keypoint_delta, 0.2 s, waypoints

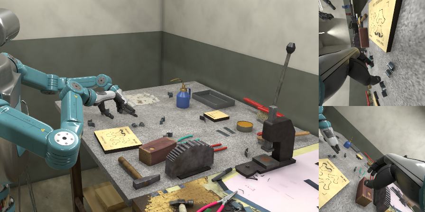R -168 515 1282, 36 88 30, 71 -47 52, 24, tips 15 27 125, 24 67 125, 7 66 125. L -116 645 1606, 69 69 22, -30 0 95, 22, tips 15 -20 125, 15 -73 125, 6 -43 74. Base. Camera 717, 1 35 94, 100 -2 0

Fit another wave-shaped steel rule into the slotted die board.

R501500500503498502496502497t500500500i500500500m500499500 L494527497500501496498501505t500500500i500501500m500500500 B500500500
